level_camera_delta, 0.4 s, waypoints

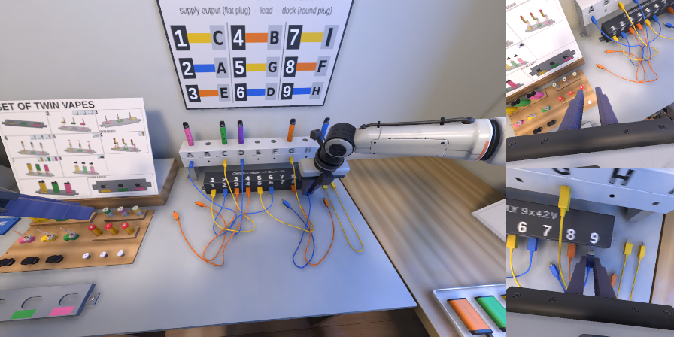R 195 461 391, -2 97 25, 100 0 7, 16. L -345 284 188, 14 88 45, 96 -1 -29, 26. Base. Head -4 42. Camera 499, 0 67 74, 100 0 0

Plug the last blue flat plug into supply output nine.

R500500508501500500484 L501500500500500500501 B500500500 E500500
